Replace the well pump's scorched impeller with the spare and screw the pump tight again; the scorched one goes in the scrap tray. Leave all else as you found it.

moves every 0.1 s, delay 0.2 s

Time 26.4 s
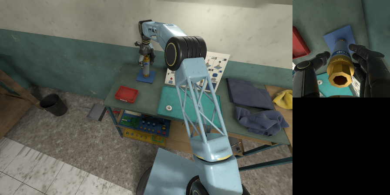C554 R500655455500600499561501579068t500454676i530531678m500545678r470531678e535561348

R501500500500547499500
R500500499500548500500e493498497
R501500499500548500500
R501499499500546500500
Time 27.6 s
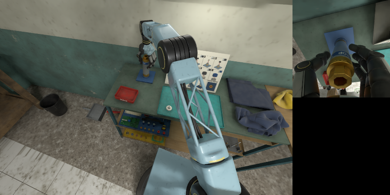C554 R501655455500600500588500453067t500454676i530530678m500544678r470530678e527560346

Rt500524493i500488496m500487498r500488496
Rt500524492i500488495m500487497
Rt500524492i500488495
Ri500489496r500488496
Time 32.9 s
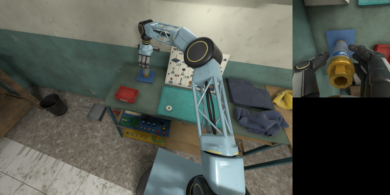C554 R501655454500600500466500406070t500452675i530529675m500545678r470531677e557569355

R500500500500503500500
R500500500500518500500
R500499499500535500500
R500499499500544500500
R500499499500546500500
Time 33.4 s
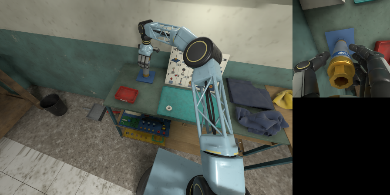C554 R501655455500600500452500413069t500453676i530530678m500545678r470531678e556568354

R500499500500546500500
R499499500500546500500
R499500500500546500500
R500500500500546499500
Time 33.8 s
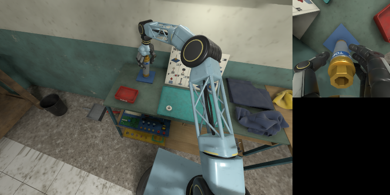C554 R501655454500600500408500460069t500453676i530530678m500545678r470531678e553565353

R499499500500546499500
R498499500500546500500
R499500500500546500500
R500500500500546500500e494498498
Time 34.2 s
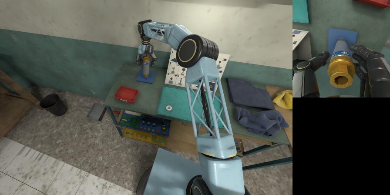C554 R500655454500600500403500524069t500453676i530530678m500545678r470531678e548563352

R500500500500545500500
R500500500500545500500
R500499500500546500500
R500499501500546500500
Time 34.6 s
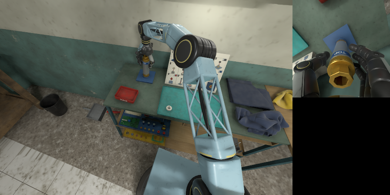C554 R500655455500600500431500573069t500453676i530530678m500545678r470531678e545562351

R501499501500546500500
R500500501500546500500
R500499500500546499500
R500499500500546499500
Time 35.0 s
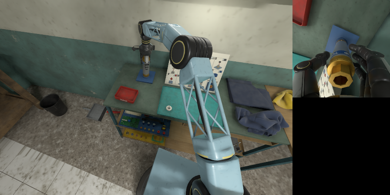C554 R500655455500600500490500599069t500453676i530530678m500545678r470531678e541561349

R501500501500547500500
R501500501501548500500
R502500500500548500500
R500500500500547500500
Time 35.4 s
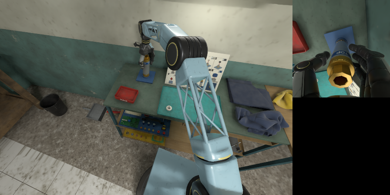C554 R500655455500600499560501580069t500453676i530530678m500545678r470531678e536561348

R501500500500547500500
R501500500500548499500
R501499499500548499500
R501500500500547500500
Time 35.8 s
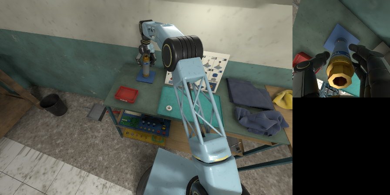C554 R501655455500600499594500533069t500453676i530530678m500545678r470531678e532560347

R501500500500547500500
R501499500500534500500
R500500500500516499500
hold
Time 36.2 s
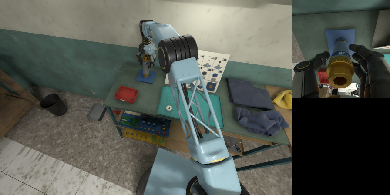C554 R501655455500600499591500459069t500453676i530530678m500545678r470531678e528560346

hold
Rt500504500i500496500m500495500r500496500
Rt500512502i500490499m500494502r500490499
Rt500519498i500487496m500487498r500487496
Rt500520497i500487496m500487498r500487496
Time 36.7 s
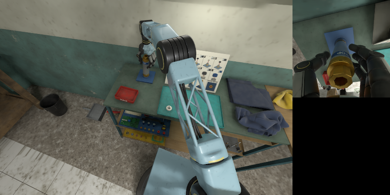C554 R501655455500600500588500453069t500453676i530530678m500545678r470531678e526561345

Rt500523494i500488496m500487498r500488496
R501499499t500524492i500488495m500487497r500488496
Rt500524492i500488495
hold
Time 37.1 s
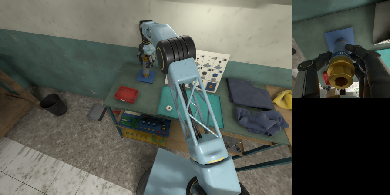C554 R501655455500600500589500454051t500462676i530518675m500537678r470523677e526561345

Ri500490496r500488496
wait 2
R501498499500486501500
R501498499500471501500e511498502
R501498500500460500500
R500498500501456500500
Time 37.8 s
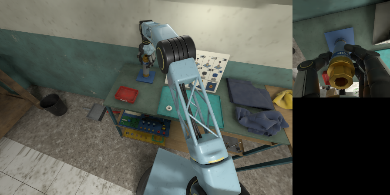C554 R501655455500600499591500459051t500462676i530516674m500536678r470523677e527561345

R500498499501453500500
R500498499500452501500
R500498499500453501500
R501498499500453501500
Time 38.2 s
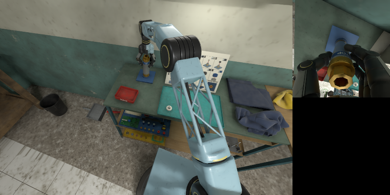C554 R500655455500600500598500517051t500462676i530516674m500536678r470523677e531560346

R501498499500453500500
R501498499500453500500
R501498499500453500500
R501498499500453501500
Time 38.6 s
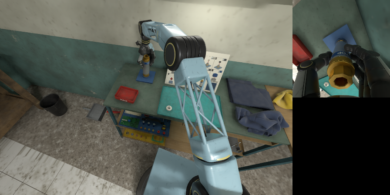C554 R500655455500600500573500569051t500462676i530516674m500536678r470523677e535561348

R501498499499453500500
R501498499500453500500
R501498499500453500500e515502504
R502498499500453501500
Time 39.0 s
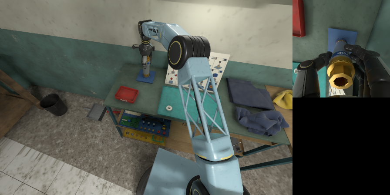C554 R500655455501600500507500600051t500462676i530516674m500536678r470523677e539561349

R502498499499453501500
R502498499499453500500
R502498499500453500500
R502498499500453500500
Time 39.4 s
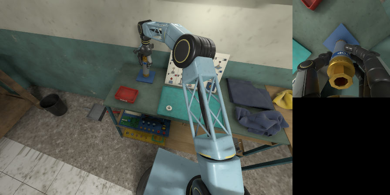C554 R500655454500600500444500583051t500462675i530516674m500536678r470523677e544561350

R502498499500453500500
R501498500499453500500
R501498500499453500500
R501498500500454500500
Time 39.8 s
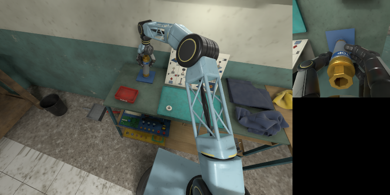C554 R500655454500600501405500530051t500462675i530516674m500536678r470523677e549562351

R501498500500454500500
R501498500500453500500
R501498500500454500500
R501498500500455500500
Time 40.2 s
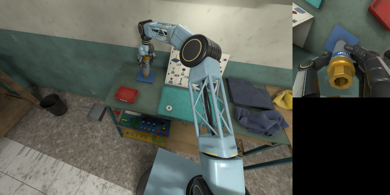C554 R500655454500600500406500465051t500462675i530516674m500536678r470523677e552565352

R501497500500464500500
R501495500500481500500
R501493499
R500489499
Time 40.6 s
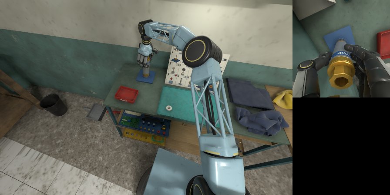C554 R501655454500600500443500418051t500462675i530516674m500536678r470523677e555567354

R500489499
R500492500
R500493499
hold
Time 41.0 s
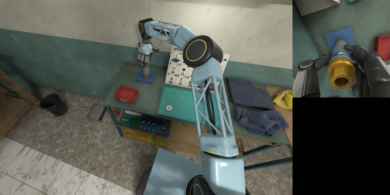C554 R501653454500600500447500415051t500462675i530516674m500536678r470523677e555566353

hold
hold
hold
hold
